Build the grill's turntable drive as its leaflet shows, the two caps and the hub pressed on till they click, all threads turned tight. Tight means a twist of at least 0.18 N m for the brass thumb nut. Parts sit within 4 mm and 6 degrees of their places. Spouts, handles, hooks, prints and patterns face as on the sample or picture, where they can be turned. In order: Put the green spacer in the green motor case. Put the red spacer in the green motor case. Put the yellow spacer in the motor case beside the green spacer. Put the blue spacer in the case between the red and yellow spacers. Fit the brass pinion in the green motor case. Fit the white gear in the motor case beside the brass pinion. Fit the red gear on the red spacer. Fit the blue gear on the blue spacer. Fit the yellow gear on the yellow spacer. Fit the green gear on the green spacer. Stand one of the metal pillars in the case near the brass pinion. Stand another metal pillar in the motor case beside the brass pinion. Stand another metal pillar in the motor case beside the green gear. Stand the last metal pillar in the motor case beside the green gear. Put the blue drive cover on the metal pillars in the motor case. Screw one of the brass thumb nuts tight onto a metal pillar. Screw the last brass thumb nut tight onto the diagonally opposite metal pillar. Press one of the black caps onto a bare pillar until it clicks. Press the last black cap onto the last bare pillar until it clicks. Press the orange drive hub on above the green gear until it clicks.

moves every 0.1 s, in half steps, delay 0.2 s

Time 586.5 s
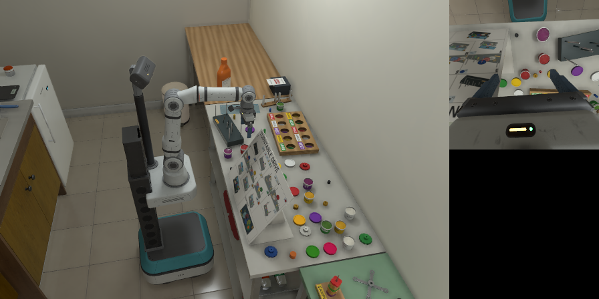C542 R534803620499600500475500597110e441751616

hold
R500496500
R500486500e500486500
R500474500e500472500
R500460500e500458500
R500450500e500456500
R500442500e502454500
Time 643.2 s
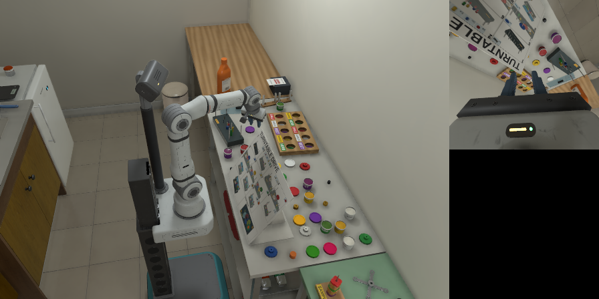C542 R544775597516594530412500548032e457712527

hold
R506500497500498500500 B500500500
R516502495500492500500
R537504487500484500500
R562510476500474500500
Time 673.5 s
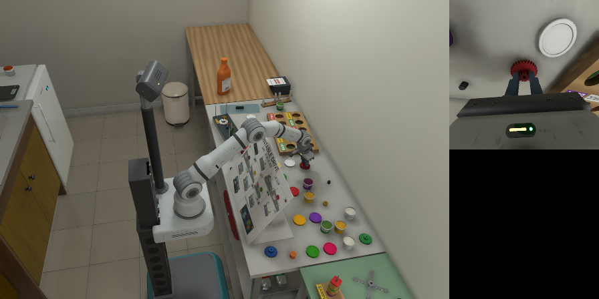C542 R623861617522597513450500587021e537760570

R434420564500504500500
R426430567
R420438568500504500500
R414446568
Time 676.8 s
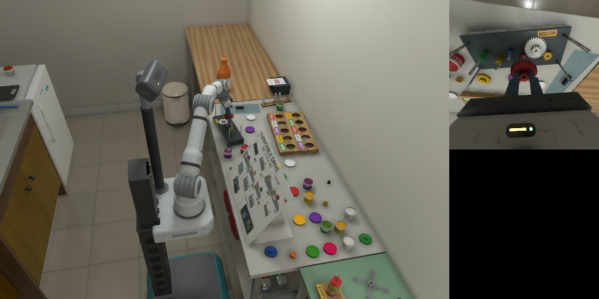C542 R512835700524597509463500593021e479751607

R498534500
R500526500
R500522500
R500530500
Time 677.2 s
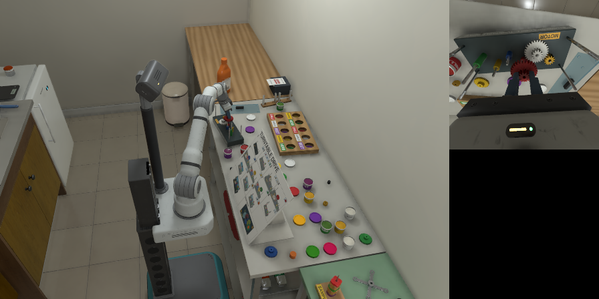C542 R512841700524597509463500593021e479753609

R502540500
R502536500
R502522500
R502508500
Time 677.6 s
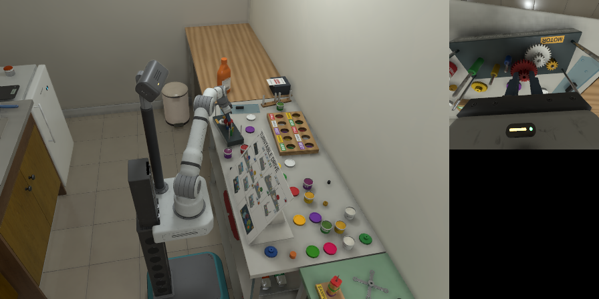C542 R512848700524597509463500593021e479755610

R502504500
hold
hold
R500500500
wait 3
R500500500500500500510
R502502500500500500509
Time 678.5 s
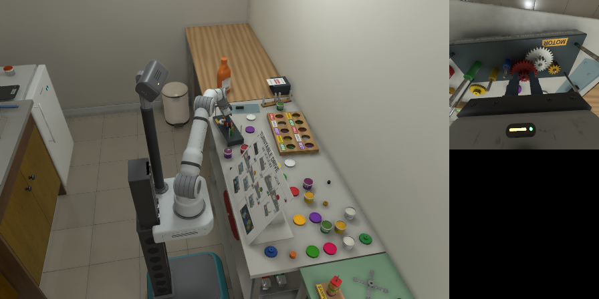C542 R512850700524597509463500593021e479756611

hold
hold
R500492500
R500478500
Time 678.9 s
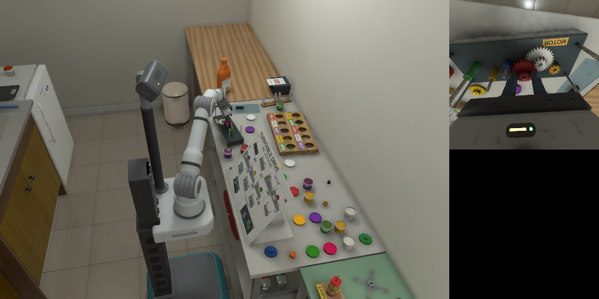C542 R512850700524597509463500593030e480756611

R497456490500498500500
R493428465500492500503
R490410437502488498500
R492404410502484498500
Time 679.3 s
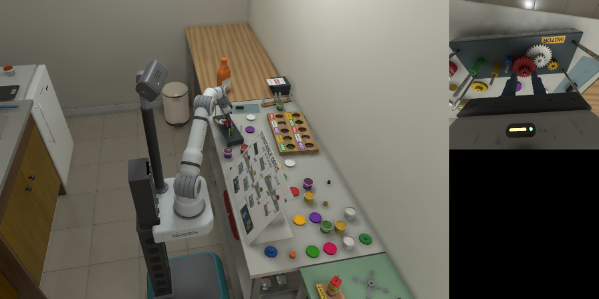C542 R512845699524597510462500592030e479754610

R494414392500484498500
R501426381500484498500
R506438373500484498500
R510448367500482498500
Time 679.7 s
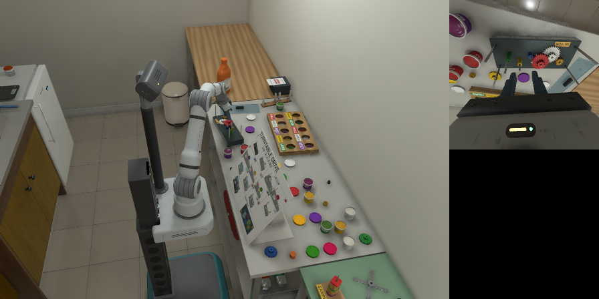C542 R510827681524596513452500588033e476735593

R514458364500484498500
R516466362500484498500
R516474362498484500500
R515478360498484500500
